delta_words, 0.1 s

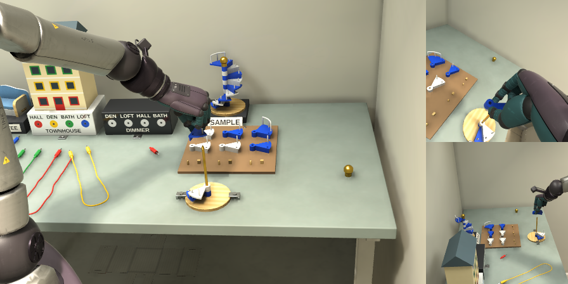R -81 563 1056, 7 96 25, 100 -6 -3, 0, tips 15 36 124, 16 56 125, 6 45 63, -10 43 56, -22 42 51. Base. Camera 1549, -4 50 87, 100 8 0

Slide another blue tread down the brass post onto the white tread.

R right 5 down 2 near 21 tipnear 1 cw 9t501508497i501492497m500500500r500499500l501500500 B500500500
